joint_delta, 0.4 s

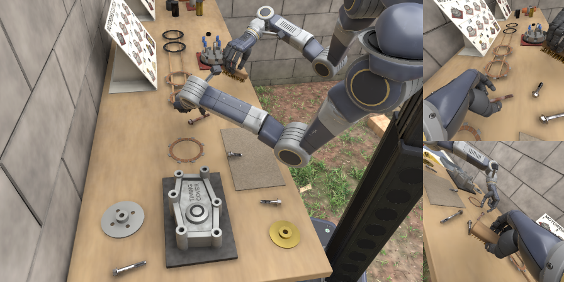R joints 69 30 -42 79 83 -97 -81, 448 -292 103, 19 39 -90, 39 81 43, 26, tips 15 24 125, 22 66 126, 5 65 126, -12 65 121, -27 62 110. L joints -33 30 24 73 23 -73 -13, 524 -69 61, -23 -39 -89, -86 50 0, 17, tips 15 -24 125, 15 -69 125, 6 -44 74, -10 -41 65, -21 -39 60. Torso joints 672. Base. Camera 239 748 718, 20 -70 -68, -96 -28 1

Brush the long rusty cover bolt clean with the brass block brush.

R501500500500500499500485t501531489i499483494m500491497r500495499 L539522500430529496412499t500501500i500501500m500500500r500501501l501500500 B500500500
